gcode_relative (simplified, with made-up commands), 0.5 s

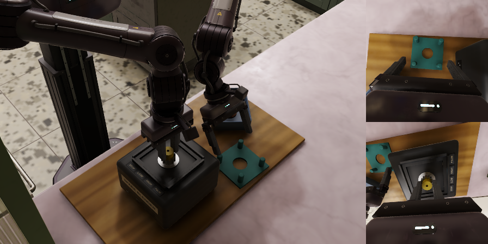R 566 -95 172, 0 0 -100, -6 -100 0, 26. L 601 104 83, 52 -2 -85, -5 -100 0, 110. Base. Camera 1005 -466 904, -49 46 -74, 68 73 1

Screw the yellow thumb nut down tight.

T1 G91 G1 X0.8 Y-0.8 Z-0.6 A0.0 B0.0 C-0.8 S35.2
T2 G91 G1 X0.0 Y-0.1 Z0.0
